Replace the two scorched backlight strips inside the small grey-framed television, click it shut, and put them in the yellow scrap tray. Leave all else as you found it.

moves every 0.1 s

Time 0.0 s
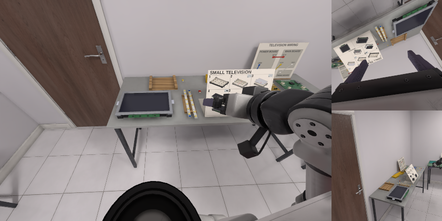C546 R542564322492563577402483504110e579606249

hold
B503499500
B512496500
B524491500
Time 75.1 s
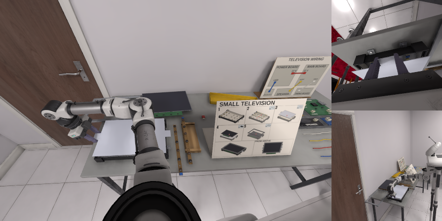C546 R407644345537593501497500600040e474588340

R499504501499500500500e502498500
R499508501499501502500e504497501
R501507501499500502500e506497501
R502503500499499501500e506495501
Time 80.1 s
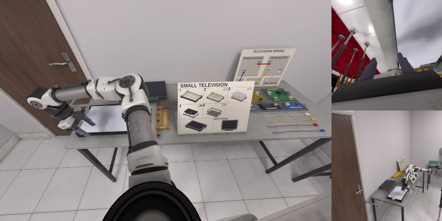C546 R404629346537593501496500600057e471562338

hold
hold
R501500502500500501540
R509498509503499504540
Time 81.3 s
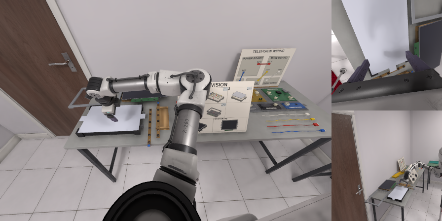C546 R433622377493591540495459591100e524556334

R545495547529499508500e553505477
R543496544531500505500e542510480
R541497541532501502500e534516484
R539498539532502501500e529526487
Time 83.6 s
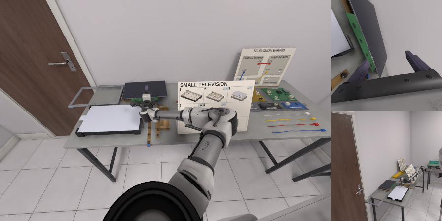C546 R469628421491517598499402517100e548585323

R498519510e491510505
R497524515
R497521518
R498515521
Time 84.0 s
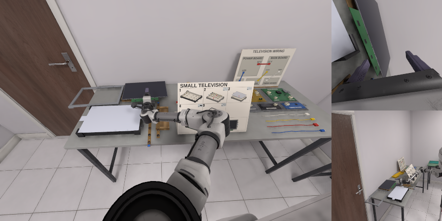C546 R469637426492517598499402517100e544591325

R498508522
R498503519
R498502513
R499501507
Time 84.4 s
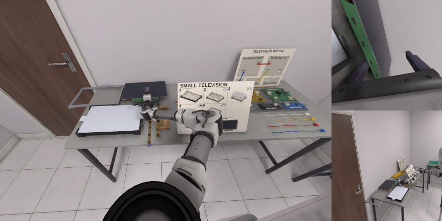C546 R468639434492517598499402517100e540594328

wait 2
R500500500500500500460
R500500500500500500460
R500500500500500500460
hold
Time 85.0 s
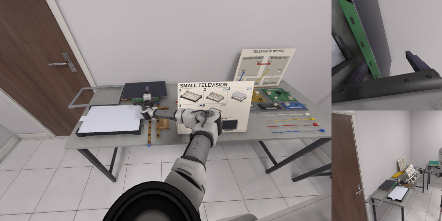C546 R468639435491517598499402517095e539594328

hold
R500500500500500500460
R500499500500500500460
R500499500500500500460
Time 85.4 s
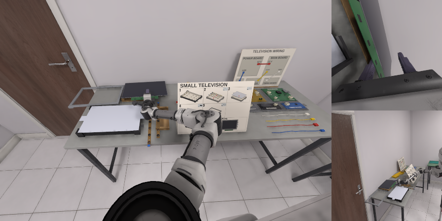C546 R468639434491518598499402518056e539594328

R500499500500500500460
R500500500500500500460
R500500500500500500465
hold
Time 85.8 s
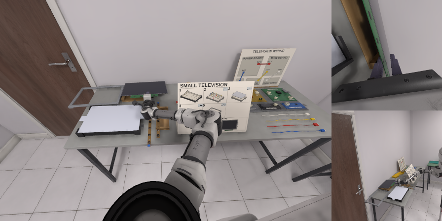C546 R468639434491518598499402518017e539594328

hold
hold
hold
hold
R500493500
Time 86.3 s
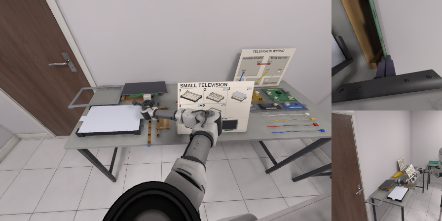C546 R468639434491518598499402518002e539594328

R500485500e502486501
R500475500499500499500
R497470496500500500500
R490475480
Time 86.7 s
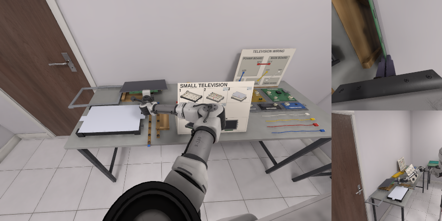C546 R467631433492522597498402522002e540586329

R480485461504500501500e505500497
R473494446505500501500e502508498
R470497440505500501500e496512501
R468498437505500502500e492515503
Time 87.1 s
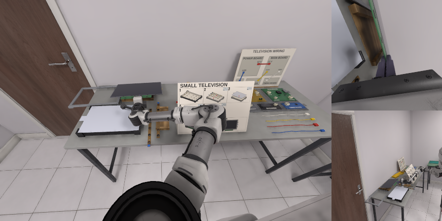C546 R456628412494518598498402518002e541586328

R467498437506500501500e486518506
R467499437505500501500e481519508
R467500436505500501500e475523509
R468500436505500502500e469524510
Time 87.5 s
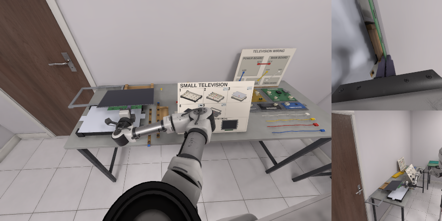C546 R443629386495513599499401513002e534593331

R468501436505500502500e462524511
R468501437504500501500
R468502438504500501500e454532506
R472502447e462543496
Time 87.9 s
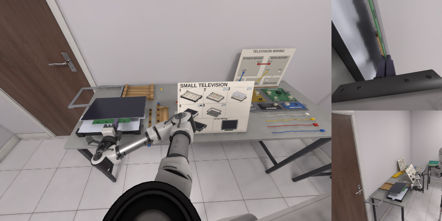C546 R431630362497510599499400510002e517604335

R476503456503499501500e476563480
R483504475501500499500e488558476
R489507493499500497500e495537482
R494504504499500498500e499513493
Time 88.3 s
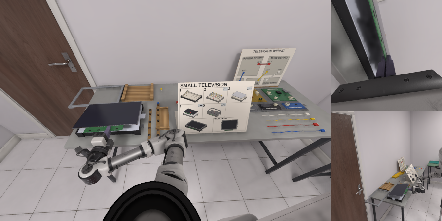C546 R424632354496512599496401512002e510624328

R497502503
hold
R500499500502500500500
hold
hold
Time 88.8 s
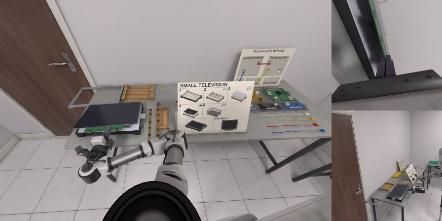C546 R424633354497513599496401513002e510625327

R501504500503500501500e503508494
R502511500504500501500e506517487
R502515500504500501500e507523482
R500513500e506522482
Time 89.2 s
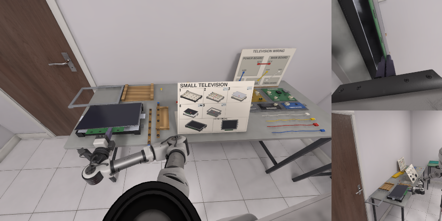C546 R424637355496510599496401510002e512631323

R497509499502499501500e503517485
R495505499e501512490
R496505500502499502500e501512490
R497506501502500504500e502512489
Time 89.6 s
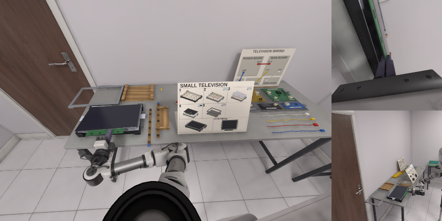C546 R423641355496510599498401510002e513637318

Re502508492
hold
R499499500
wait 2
R499499501
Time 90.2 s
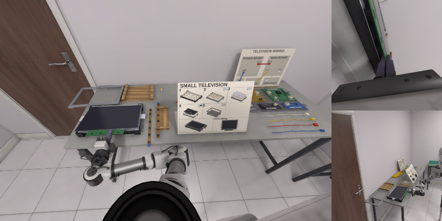C546 R423642355497510599500400510002e513640315

R499499503e504502497
R499498505e505505493
R499498505e505507492
R499498505e504505494
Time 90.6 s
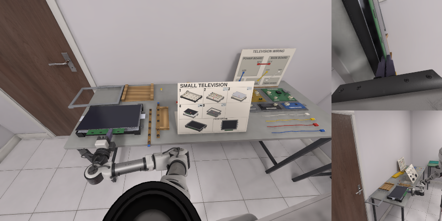C546 R423642357496510599500401510002e514642313

R499499505e503501498
R500499500501500500500
R500500499502499501500
hold
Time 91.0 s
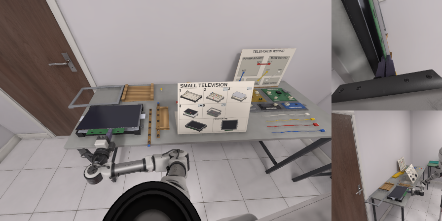C546 R423642356497510599500400510002e513643312

hold
R500498500
hold
R500499500500499500510
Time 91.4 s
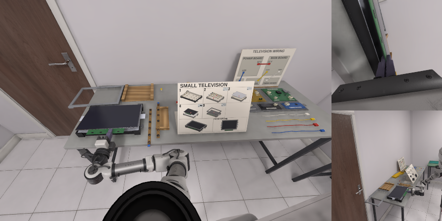C546 R423642357497510599500400510002e514643312

R499499501500498500507
R499499502
R499500503
R500500503501500500540
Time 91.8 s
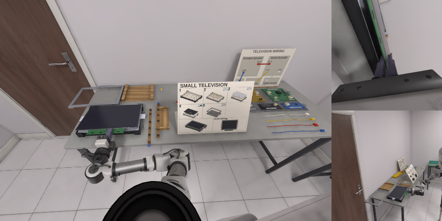C546 R423642357495510599500400510008e514643312

R500500503500500500540
R499500503500500500540
R500499502500500500540
R500499502500500500537
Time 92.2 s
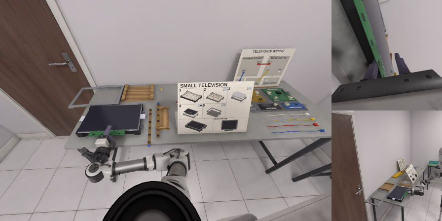C546 R423642358495510599500401510048e514643312

hold
hold
hold
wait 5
R500501499
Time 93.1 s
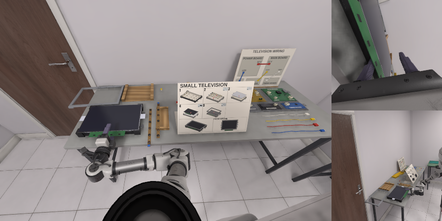C546 R423642358495510599500401510066e514642312

hold
hold
hold
R501499488e500508492
R501497476e499517482
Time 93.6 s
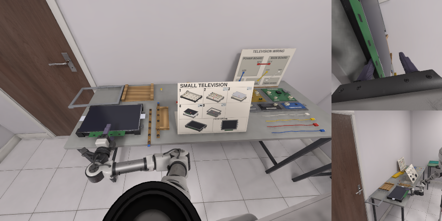C546 R423642357495510599499400510066e514643311

R501494468e497525472
R502488468e496527466
R502473475e491525468
R501460486498500500474e483524469
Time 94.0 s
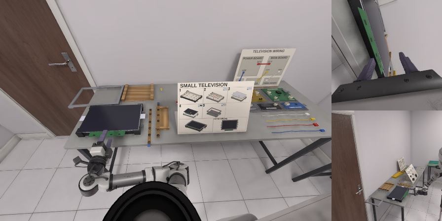C546 R423636345495510599499401510066e512653299

R502461503490500500500e473521474
R504472518481501499500e467511490
R506489529474500498500e467499508
R506501533471500498500e473489522
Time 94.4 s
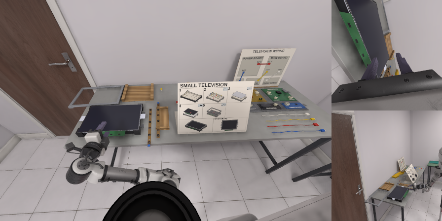C546 R425625350496534594499406534043e500658295

R505505529474500499500
R504504523480500499500
R503503518484500499500
R503501518485500499500e477497504
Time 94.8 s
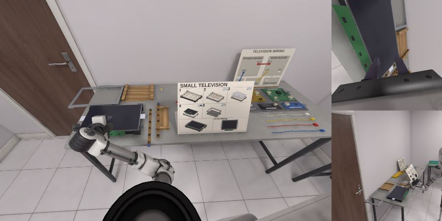C546 R426627360496561579497421561040e494653304

R501498515487500500500e459508485
R501502510490500500500e451514471
R502502509493500500500e453510471
R503503509493501499500e455505473
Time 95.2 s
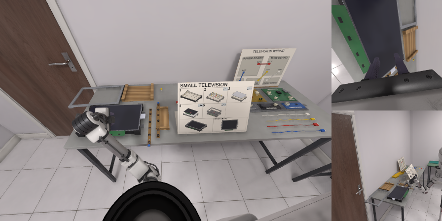C546 R427627365496573568497431573040e477656296

R503501510493501499500e455498477
R503502509493501498500e455494479
R504501509493501499500e457491483
R503502509492501499500e458487487
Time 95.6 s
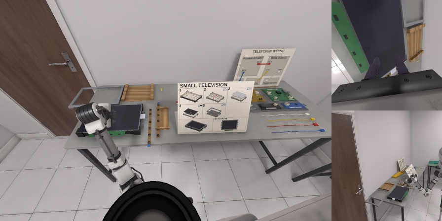C546 R428628368497580560497440580040e459654288

R504501513489501499500e450477490
R504502516485501498500e442464494
R504502518482501498500e442455500
R505502520480501498500e448445510
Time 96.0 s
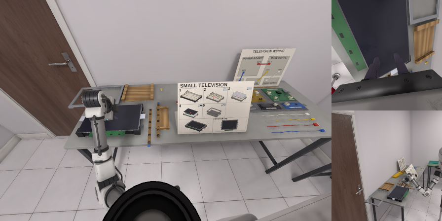C546 R429629374498590543496457590040e437641286

R507502525476501498500e454432523
R507502527473501498500e465424534
R506500525476501498500e481431537
R505498519483500499500e494449531
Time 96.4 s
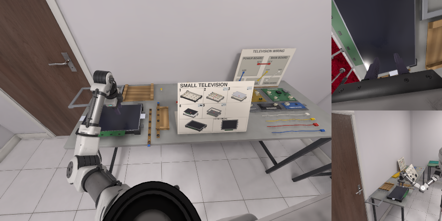C546 R431631383499600509496491600040e423614297

R504498511492500499500e500474517
R503499504
hold
hold
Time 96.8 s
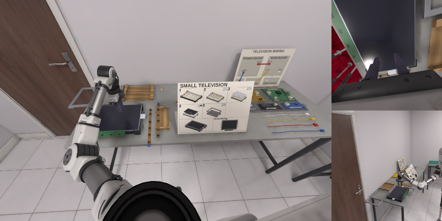C546 R432630386500600502496498600040e423607302

hold
hold
B501501500
B508505500
B518512500
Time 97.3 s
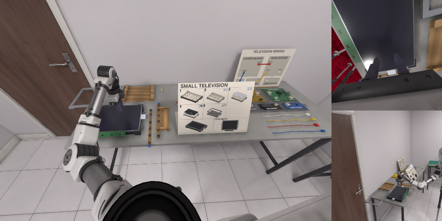C546 R432630386500600502496498600040e423608301

B531520501
B541528501
B549533501
B554536501
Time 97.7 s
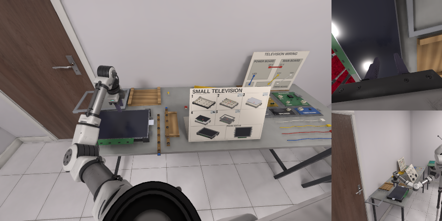C546 R432630386500600502496498600040e426608300

B555536501
B554535501
B549533500
B542528500
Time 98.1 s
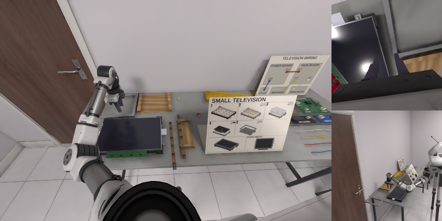C546 R432630386500600502496498600040e425607300

B532522500
B521514501
hold
hold
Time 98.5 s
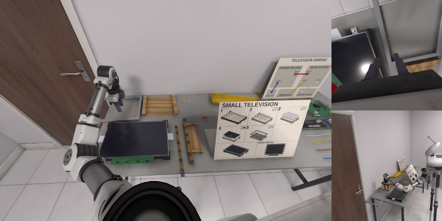C546 R432631386500600502496498600040e424607301

hold
hold
hold
hold
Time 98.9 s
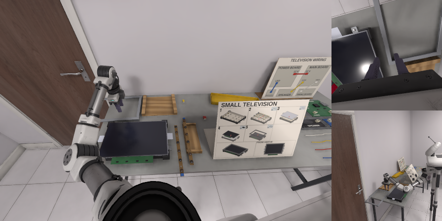C546 R432630386500600502496498600040e423607301

hold
R489508500e493493494
R477517500500500499500e487487488
R464526500499500498500e484481485
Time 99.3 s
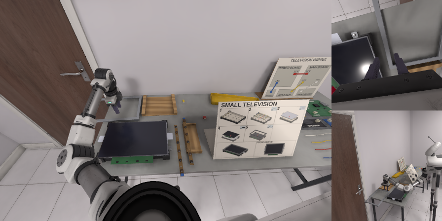C546 R426635386500600502496498600040e421605299

R458530500e488486488
R456532500500500498500e493494492
R461533500500501498500
R474533500
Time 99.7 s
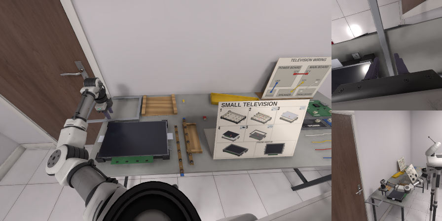C546 R410648386504600500497500600040e418602296

R489532500
R498524500
R500516500
R500507500
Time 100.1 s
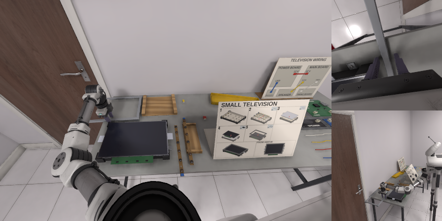C546 R408657386503600501497500600040e419606296

hold
hold
R500500500500500500460
hold
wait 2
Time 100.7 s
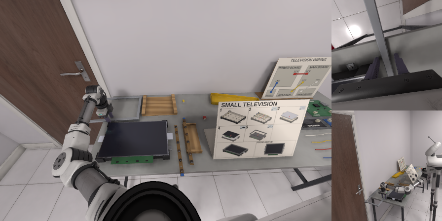C546 R408657386503600501497499600036e419606296

hold
hold
hold
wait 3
R500494500
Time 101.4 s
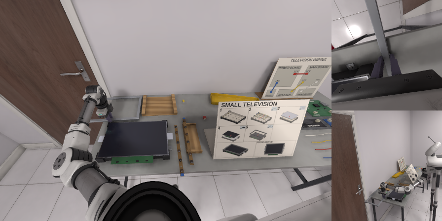C546 R408657386503600501497500600019e419606296

R500486500
R500474501500500501500
R502467499500500502500e495485499
R508466491501500503500e490487490
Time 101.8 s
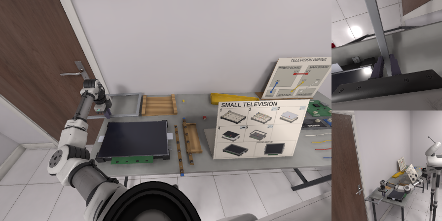C546 R409646386501600500497500600019e418603297

R515471480e487493481
R525479466500500501500e481491467
R534486455e476480456
R540491448e476475450
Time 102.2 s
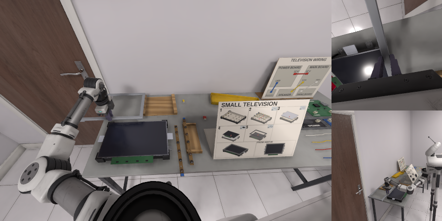C546 R419639371499600501497499600019e411598284

R542492446e481477452
R542493445e487488456
R541493446e490485460
R541493446e493487463
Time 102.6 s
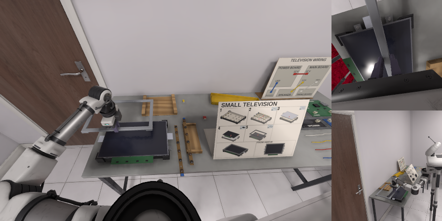C546 R436636349499600501497499600019e405590266

R542493446e495491465
R542493446e498500468
R540493449e498490471
R534495457498500498500e498480478
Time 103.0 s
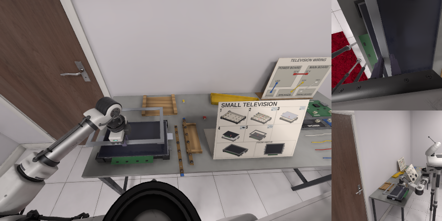C546 R451633328499600501497499600019e403587253

R526500468496500497500e499485488
R515508483496500497500
R506513495496500497500
R501510500
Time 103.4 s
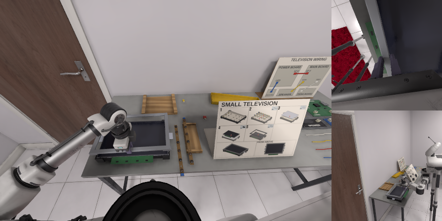C546 R456636322503600494497506600019e403584251

hold
R500500500501500499500
hold
hold
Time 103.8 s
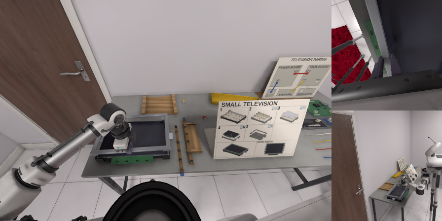C546 R457636322504600494497506600019e403585250

R499505500
R499510499
R499512499
R500510500
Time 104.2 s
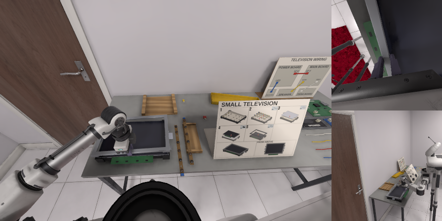C546 R456640322504600494497506600019e403587250

R501507500
R502503500501501500500
R503500500501502501500
R503500500
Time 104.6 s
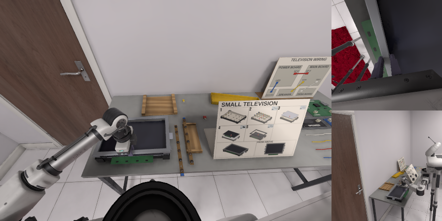C546 R457641322504600495498505600019e403588250

R503502500500501502500
R502504500500501502500
R501504500500501502500
R500503499500501502500
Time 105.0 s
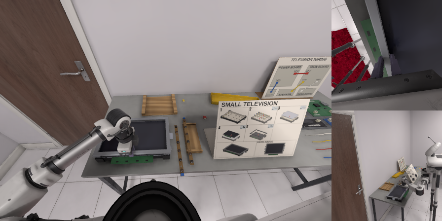C546 R457643322500600495497505600019e403587252

hold
R499500497
R498501495501501500500
R498502493
